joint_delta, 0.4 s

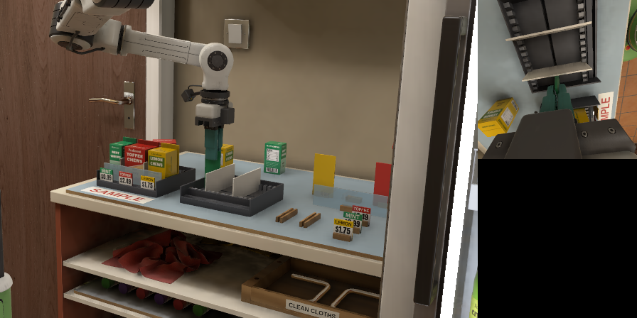R joints -63 76 106 113 -70 -81 36, 695 25 112, 0 0 -100, -100 -1 0, 8. Torso joints 559. Base. Camera -579 -747 436, 85 47 -22, 49 -87 4

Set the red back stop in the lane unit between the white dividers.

R507532452529453464482506 B500500500
